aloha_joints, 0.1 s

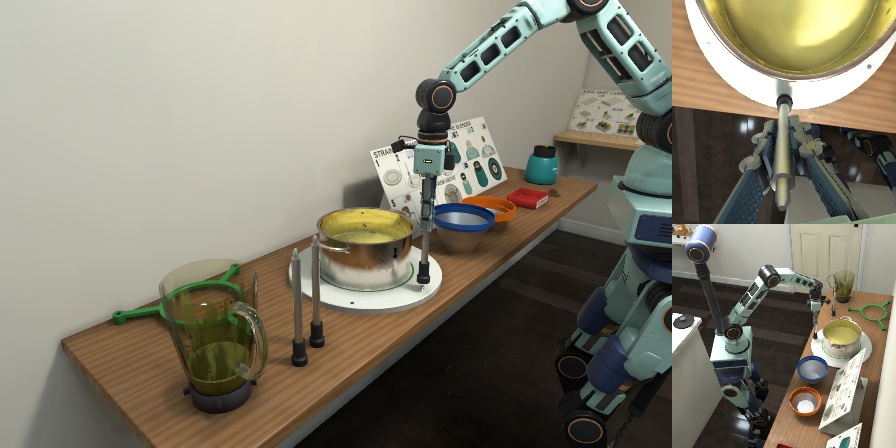R joints -14 38 16 92 -11 52 -148, 515 233 178, -1 1 -100, 2 -100 -1, 14. Torso joints 428. Base. Camera 362 1216 564, 33 -87 -37, -93 -36 0
[-0.246, 0.670, 0.274, 1.600, -0.195, 0.905, -2.579, 0.10, 0.428, 0.000, 0.000, 0.000]

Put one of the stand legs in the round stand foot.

[-0.265, 0.684, 0.247, 1.606, -0.183, 0.878, -2.588, 0.00, 0.428, 0.000, 0.000, 0.000]
